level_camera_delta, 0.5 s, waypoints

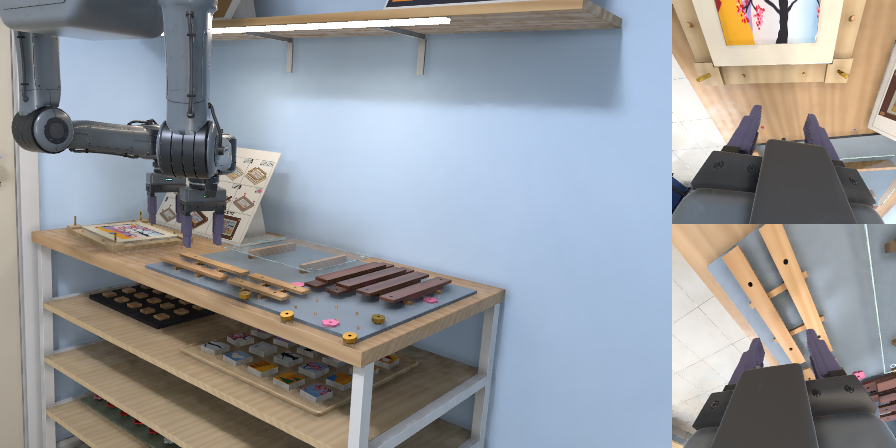R -290 317 1393, 0 100 1, 84 0 54, 62. L -436 316 1627, 2 100 -3, 85 0 53, 62. Base. Camera 402, 1 18 98, 100 -6 0

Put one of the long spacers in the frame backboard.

R534519458499464499476 L500500500
